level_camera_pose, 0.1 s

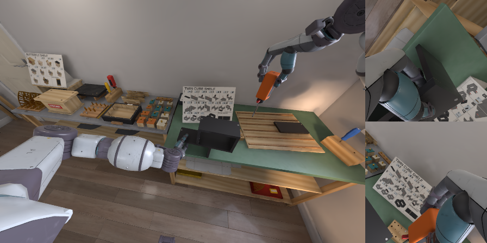R 331 221 452, -1 100 3, -18 -3 98, 33, tips 1 29 150, 31 76 154, 8 88 155. L 21 634 478, 43 0 90, 0 -100 0, 10, tips 19 -36 155, 30 -66 153, 6 -67 154. Base. Camera 755, 0 71 71, 100 0 0
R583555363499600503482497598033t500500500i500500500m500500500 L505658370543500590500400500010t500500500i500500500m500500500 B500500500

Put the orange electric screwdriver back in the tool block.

R583555363500600503482497598018t512539489i499480492m499483495 L502658370543500590500400500000t501481495i499510496m501506498 B501488500
